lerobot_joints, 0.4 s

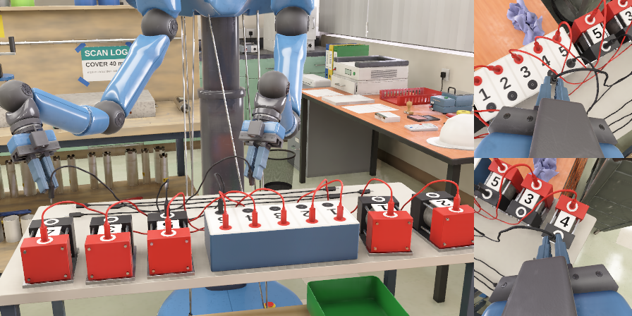R joints 36 43 74 33 -101 -64, 651 -485 1008, 47 32 -82, 62 -79 5, 13. L joints -19 33 93 8 -94 -17, 661 -22 1011, 46 -31 -83, -62 -78 -5, 13. Torso joints 657. Base. Camera 1793 -228 1399, -95 14 -29, 15 99 -1
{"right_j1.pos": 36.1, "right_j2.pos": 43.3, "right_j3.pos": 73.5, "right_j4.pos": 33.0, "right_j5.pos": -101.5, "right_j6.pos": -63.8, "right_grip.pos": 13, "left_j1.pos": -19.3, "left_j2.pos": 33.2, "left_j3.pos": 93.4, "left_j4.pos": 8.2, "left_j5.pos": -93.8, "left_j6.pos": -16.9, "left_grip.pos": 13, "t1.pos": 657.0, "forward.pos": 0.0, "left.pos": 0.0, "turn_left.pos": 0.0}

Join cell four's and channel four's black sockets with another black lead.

{"right_j1.pos": 37.2, "right_j2.pos": 43.1, "right_j3.pos": 67.5, "right_j4.pos": 37.6, "right_j5.pos": -95.0, "right_j6.pos": -63.8, "right_grip.pos": 0, "left_j1.pos": -19.1, "left_j2.pos": 30.5, "left_j3.pos": 90.5, "left_j4.pos": 10.2, "left_j5.pos": -82.5, "left_j6.pos": -13.7, "left_grip.pos": 0, "t1.pos": 657.1, "forward.pos": -0.1, "left.pos": 0.1, "turn_left.pos": 0.0}
